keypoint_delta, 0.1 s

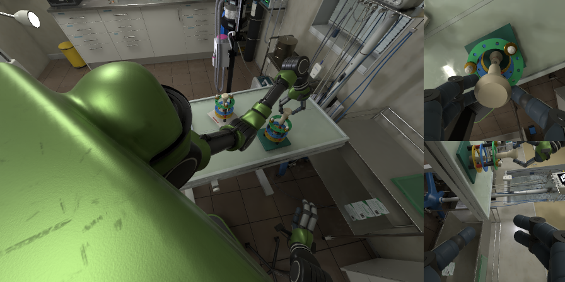R 340 615 103, 46 17 87, 8 -99 15, 49, tips 0 -34 145, 12 33 146, -12 33 146. L 386 565 554, -3 100 0, 97 3 -26, 37, tips 0 27 145, 12 -28 147, -12 -27 146. Base. Head 52 57. Camera 812, 0 84 55, 100 0 0

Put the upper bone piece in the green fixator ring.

R500500500t500500500i500500500m500500500 L498515500488498505517500497t500492498i500508498m500508498 B500500500
